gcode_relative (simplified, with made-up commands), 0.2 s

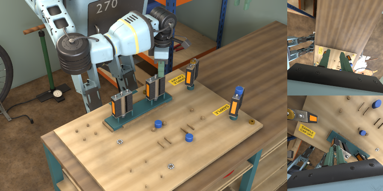R 378 -19 985, 0 0 -100, 74 -67 0, 9. L 436 298 1176, 0 0 -100, 100 1 0, 32. Base. Camera 1187 -723 1762, -61 47 -64, 61 79 0

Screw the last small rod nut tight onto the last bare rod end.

T1 G91 G1 X-0.6 Y-0.4 Z-0.2 A0.1 B0.0 C-24.2 S0.2
